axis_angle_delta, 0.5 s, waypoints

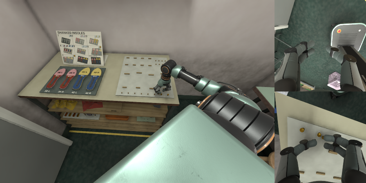R 396 -480 885, 0 0 -100, 33 94 0, 15, tips 0 -17 130, 12 16 131, -12 16 130. L 207 290 774, -3 13 -99, -11 -99 -12, 30, tips 0 24 145, 12 -23 147, -12 -23 147. Base. Head -36 52. Camera 112 -45 1512, 50 -36 -79, -59 -81 0

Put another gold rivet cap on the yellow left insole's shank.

right position: -0.1 -0.2 -2.7; gripper: 1.6; thumb: 0.0 -0.1 0.0; index: 0.0 0.0 0.0; middle: 0.0 0.0 0.0
left position: 0.0 0.0 0.0; gripper: 3.0; thumb: 0.0 0.0 0.0; index: 0.0 0.0 0.0; middle: 0.0 0.0 0.0
